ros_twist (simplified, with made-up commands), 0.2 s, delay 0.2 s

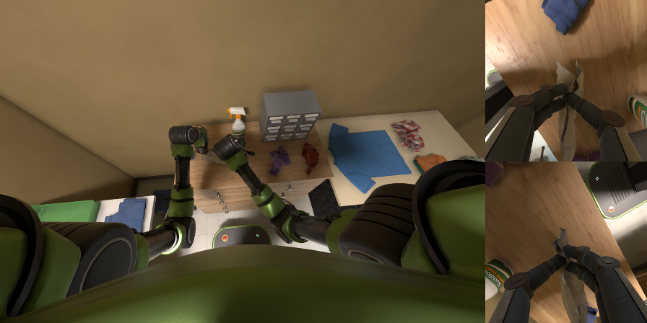R 479 -11 306, 5 -2 -100, -88 47 -5, 0, tips 0 -8 144, 12 4 146, -12 3 146. L 545 153 306, 5 -2 -100, 91 -42 5, 0, tips 0 6 145, 12 -6 147, -12 -7 146. Base. Camera 97 -4 1015, 45 -4 -89, -8 -100 0

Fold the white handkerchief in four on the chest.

right_twist: {linear: {x: -0.093, y: 0.042, z: -0.009}, angular: {x: 0.21, y: 0.49, z: 0.00}}
right_gripper: {position: 0.000}
right_thumb: {thumb_x: 0.000, thumb_y: 0.000, thumb_z: 0.000}
right_index: {index_x: 0.000, index_y: 0.000, index_z: 0.000}
right_middle: {middle_x: 0.000, middle_y: 0.000, middle_z: 0.000}
left_twist: {linear: {x: -0.094, y: 0.044, z: -0.011}, angular: {x: 0.15, y: 0.48, z: -0.02}}
left_gripper: {position: 0.000}
left_thumb: {thumb_x: 0.000, thumb_y: 0.000, thumb_z: 0.000}
left_index: {index_x: 0.000, index_y: 0.000, index_z: 0.000}
left_middle: {middle_x: 0.000, middle_y: 0.000, middle_z: 0.000}
cmd_vel: {linear: {x: 0.000, y: 0.000}, angular: {z: 0.00}}
